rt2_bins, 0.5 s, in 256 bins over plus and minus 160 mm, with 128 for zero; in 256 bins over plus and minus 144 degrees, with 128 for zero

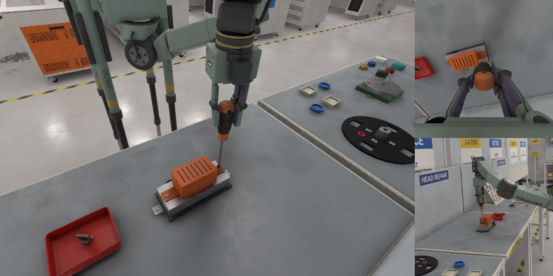R 717 -14 223, 0 0 -100, 27 96 0, 31. Base. Camera 1000 -266 499, -60 44 -67, 56 83 4

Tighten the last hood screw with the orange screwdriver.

0 126 125 128 128 128 183 255 128 128 128
